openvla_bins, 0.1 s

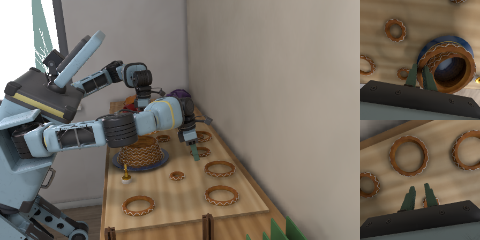R 63 142 1323, 27 91 30, 6 30 -95, 24. L -158 11 1555, 4 95 32, 1 32 -95, 16. Base. Camera 652, -4 -95 -32

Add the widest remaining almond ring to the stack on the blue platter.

143 134 124 129 134 126 56 124 135 119 129 130 128 26 128 128 128
